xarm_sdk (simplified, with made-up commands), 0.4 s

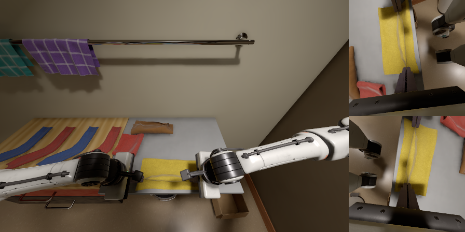R 341 -77 781, 24 17 -96, 97 0 24, 2. L 338 145 781, 25 -17 -95, -97 -1 -25, 2. Base. Head 0 42. Camera 154 0 1302, 74 0 -67, 0 -100 0
right.set_servo_cartesian([340.6, -77.3, 780.6, 165.8, -9.7, 92.6])
right.set_gripper_position(15)
left.set_servo_cartesian([338.4, 144.8, 781.0, -165.4, -9.8, -92.1])
left.set_gripper_position(15)
base.move(0.0, 0.0, 0.0)
head.move(0.1, 42.0)

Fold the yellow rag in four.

right.set_servo_cartesian([344.2, -76.6, 784.6, 169.8, -9.8, 92.3])
right.set_gripper_position(247)
left.set_servo_cartesian([341.9, 144.2, 784.4, -170.0, -9.7, -90.9])
left.set_gripper_position(273)
